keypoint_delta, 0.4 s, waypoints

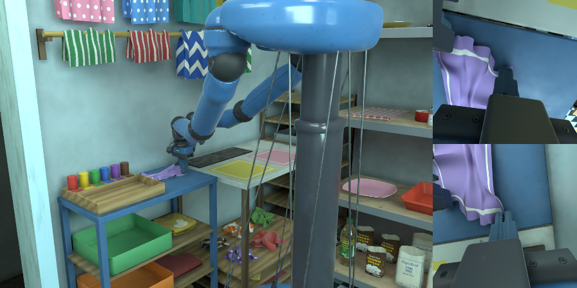R -182 571 1905, -30 92 -24, -73 -6 68, 2. L -154 579 1807, 6 100 6, 73 0 -68, 0. Base. Camera 1323, 0 24 97, 100 1 0

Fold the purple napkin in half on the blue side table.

R499500501499500503505501496 L520500494500500502500500502 B500500500
